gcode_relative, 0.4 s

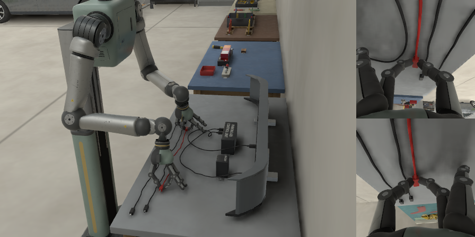R 376 -404 25, 2 -34 -94, 100 0 2, 6, tips 0 -12 144, 23 90 139, 0 12 146, -23 90 139. L 369 111 25, 1 34 -94, -100 0 -1, 6, tips 0 12 143, 23 -95 135, 0 -12 146, -23 -95 135. Base. Camera 754 -1608 896, -22 88 -42, 97 22 -4

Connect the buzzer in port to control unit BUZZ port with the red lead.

T1 G91 G1 X-0.2 Y0.3 Z37.6 A0.0 B0.0 C0.0 S0.0
T1 M100 (thumb) 0.0 -0.6 1.3
T1 M100 (index) 0.0 -2.8 1.2
T1 M100 (ring) 0.0 -2.7 2.2
T2 G91 G1 X-0.4 Y0.7 Z37.2 A-9.1 B0.1 C0.1 S0.0
T2 M100 (index) 0.0 4.5 3.5
T2 M100 (ring) 0.0 4.5 3.5
